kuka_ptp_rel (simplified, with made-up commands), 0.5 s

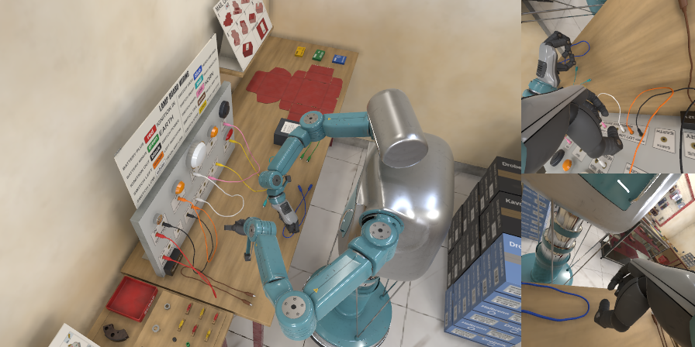R joints 77 7 -97 81 110 -66 -78, 338 58 73, 0 0 -100, -80 60 0, 12, tips 17 28 106, 18 66 108, 7 44 74. L joints 87 63 -96 123 58 -39 -82, 516 199 208, 92 -6 -38, 32 70 64, 13, tips 18 -27 107, 18 -67 108, 6 -43 74. Torso joints 353. Base. Camera 195 829 1329, 20 -61 -77, -95 -32 0

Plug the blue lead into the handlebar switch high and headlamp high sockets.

R: PTP_REL {A1 1.91, A2 9.44, A3 -1.38, A4 11.09, A5 -3.86, A6 10.41, A7 16.11}
R: GRIP(12.2)
L: PTP_REL {A1 0.91, A2 -3.38, A3 -0.07, A4 -6.01, A5 4.65, A6 1.34, A7 -4.68}
L: GRIP(13.6)
